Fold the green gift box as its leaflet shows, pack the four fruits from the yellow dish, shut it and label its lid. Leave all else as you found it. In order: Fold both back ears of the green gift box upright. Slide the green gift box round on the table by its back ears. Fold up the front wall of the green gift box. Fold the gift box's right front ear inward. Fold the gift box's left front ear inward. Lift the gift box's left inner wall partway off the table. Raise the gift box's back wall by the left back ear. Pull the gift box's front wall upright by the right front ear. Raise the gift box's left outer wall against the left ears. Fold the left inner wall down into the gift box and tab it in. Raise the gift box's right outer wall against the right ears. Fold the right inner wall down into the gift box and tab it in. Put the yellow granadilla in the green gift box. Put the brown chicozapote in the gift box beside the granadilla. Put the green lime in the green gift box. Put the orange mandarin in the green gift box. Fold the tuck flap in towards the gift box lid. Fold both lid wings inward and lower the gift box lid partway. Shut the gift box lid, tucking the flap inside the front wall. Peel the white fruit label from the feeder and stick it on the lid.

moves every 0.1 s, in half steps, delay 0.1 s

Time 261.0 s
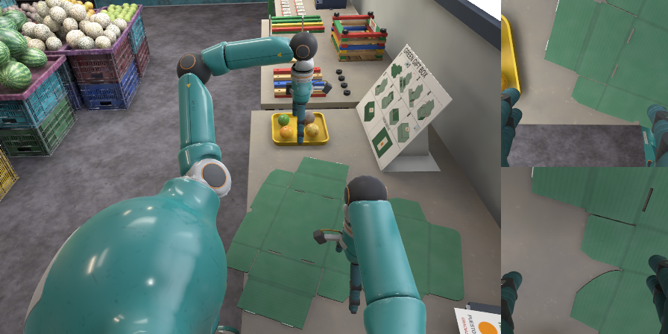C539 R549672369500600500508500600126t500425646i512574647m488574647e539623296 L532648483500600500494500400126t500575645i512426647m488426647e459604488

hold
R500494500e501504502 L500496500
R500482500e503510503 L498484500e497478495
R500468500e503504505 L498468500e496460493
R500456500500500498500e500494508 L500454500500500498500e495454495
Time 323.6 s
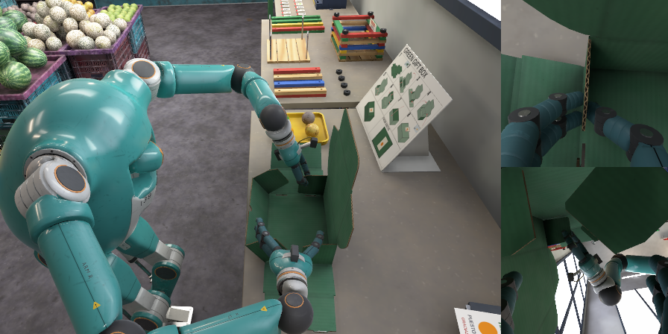C539 R518668396507518598402482510126t500425646i512574647m488574647e443647319 L535683460539592497492500400000t500507645i512493646m488492646e490633533

hold
R500502500500500500500
R502504500t500504500i500496500m500496500
R504514501t500511500i500488500m500488500
R506524499t500511499
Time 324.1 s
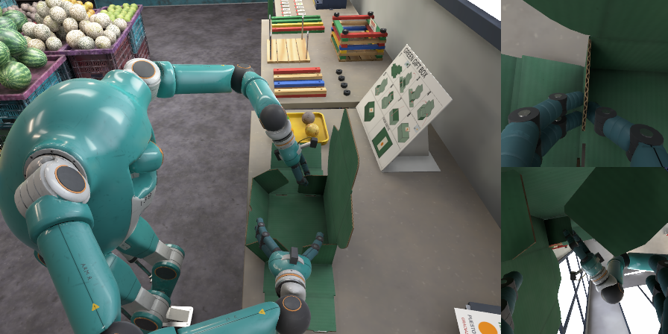C539 R518669396507517598402481510126t500427646i512572647m488572647e443648319 L535683460539592497492500400000t500507645i512493646m488492646e490633533

R508522500500500502500t500510499i500490499m500490499
R508512500t500507499i500490499m500490499
R508506500501502502500t500506500i500489499m500490499
R508504500t500506500i500488500m500489500
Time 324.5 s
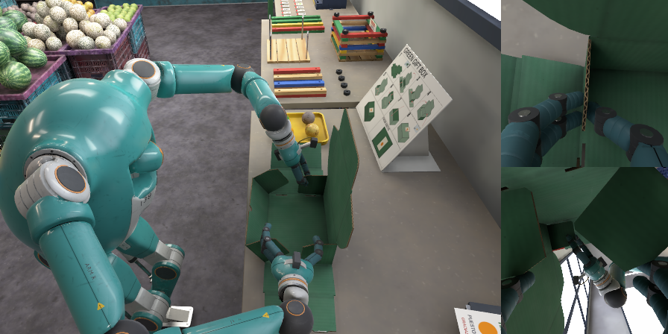C539 R519673396507517598402481510100t500440645i512558647m488557647e444650321 L535683460539592497492500400000t500507645i512493646m488492646e490633533

R506504499500500502500t500506500i500487500m500488500
R506506499t500507500i500487500m500487500
R506506499500500502500t500508500i500487500m500488500
R506506499t500509500i500488500m500488500
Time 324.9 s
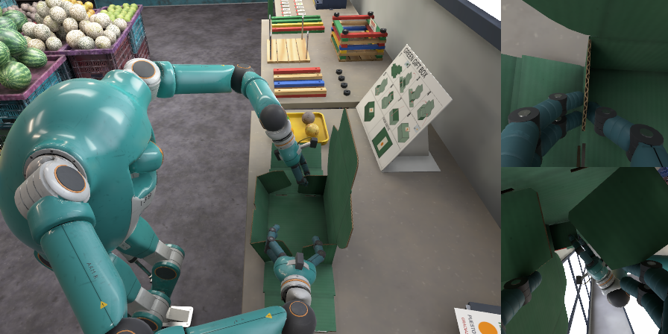C539 R521673396507517598403479511076t500448645i512542646m488541646e445650322 L535683460539592497492500400000t500507645i512493646m488492646e490633533

R506508499t500509500i500488500m500489500
R506508499t500510500i500495500m500495500
R504508499t500510500i500495500m500496500
R504510499t500512500 L502506500
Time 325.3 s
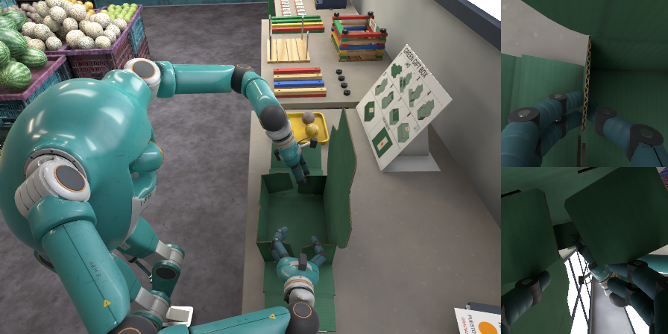C539 R523674396507517598403479511056t500457645i512531646m488531647e446650323 L534684460539592497492500400000t500507645i512493646m488492646e490633533

R504510499t500503500m500497500
R504510499500500498500t500509498i500491498m500491498
R504512499499500498500t500515496i500487497m500487497
R504512499499498498500t500516496i500487497m500487497
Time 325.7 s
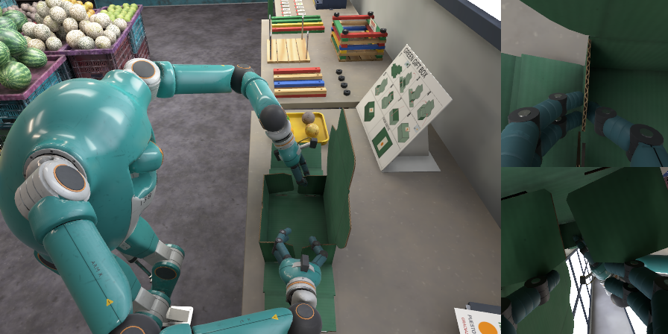C539 R524674396508517598403480511043t500467645i512527646m488527646e447651324 L534684460539592497492500400000t500507645i512493646m488492646e490633532

R504512499499498496500t500511498i500494499m500494499
R504512499499500496500t500502501i500502501m500502501
R504510499499500496500t500498502i500506502m500506502
R504512499499500496500t500494503i500506502m500507502
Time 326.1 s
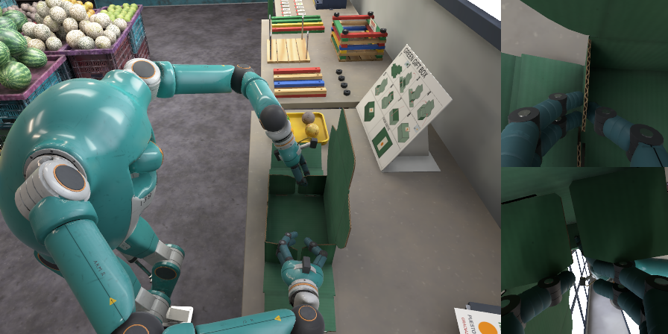C539 R525676396507517598402483510017t500482642i512517644m488517644e448651325 L534684460539592497492500400000t500507645i512493646m488492646e490633532

Rt500493502i500506501m500506501
R502512499500500500500t500491502i500505501
R502512499i500505501m500503500
Rt500490503i500505501m500503500
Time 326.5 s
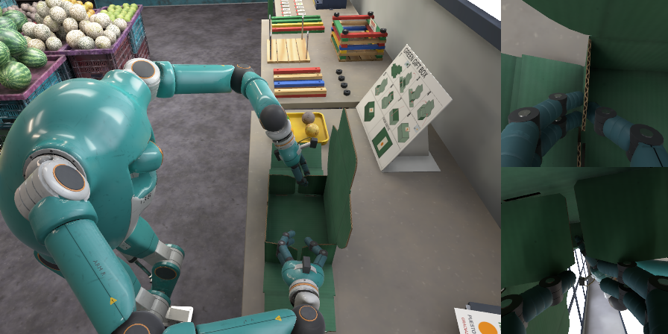C539 R525676396507517598402485510023t500483642i512521645m488524646e449652326 L535684460539592497492500400000t500507645i512493646m488492646e490633532

Ri500505501
Rt500490503
hold
R502516499i500505501
R502520499
R502522499t500490503
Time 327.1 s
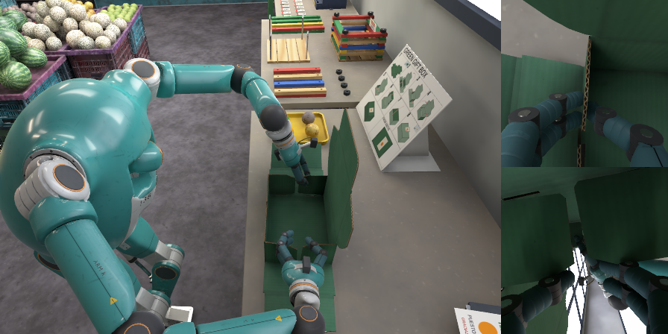C539 R525675396507516598402486510026t500482643i512523646m488527646e449652326 L535683460539592497492500400000t500507645i512493646m488492646e490633532

hold
hold
hold
L502502499500500500500
hold
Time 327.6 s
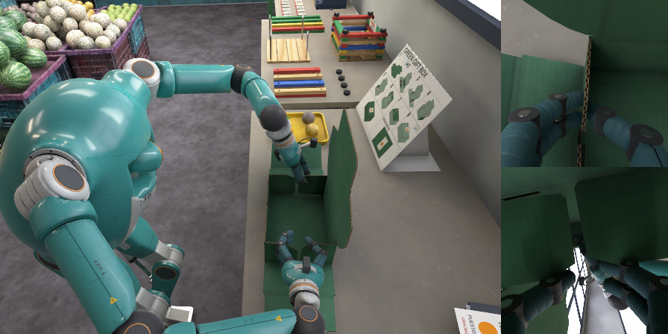C539 R525676396507516598401486510026t500482643i512523646m488527646e449652326 L535683460539592497492500400000t500507645i512493646m488492646e490633532

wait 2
R502524499 Lt500490495i500506498m500509496
R502526499 L502498500t500498499i500501499m500502499
R502528499t500489502 L500474502501500504500t500501500i500499500m500499500
L498446500500500502500t500502500i500498500m500498500
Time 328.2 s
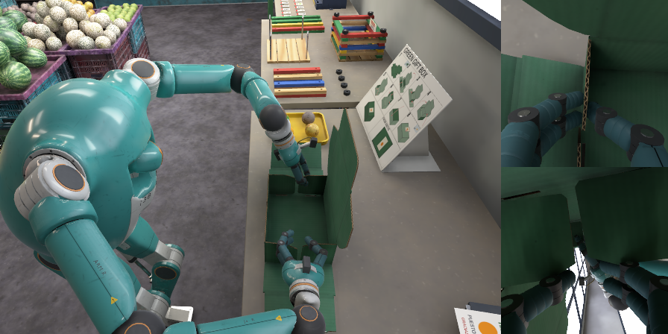C539 R525676396507516598401486509025t500483643i512524646m488527646e449652326 L534683460539592497492500400000t500508645i512492647m488491647e490633532

Rm500501501 L495424486497502493500t500503500i500496500m500497500
L495418470495504486500t500506500i500494500m500494500
R501526496 L497416454490504481500t500514500i500486500m500486500
L499414444489504477500t500521500i500480500m500480500
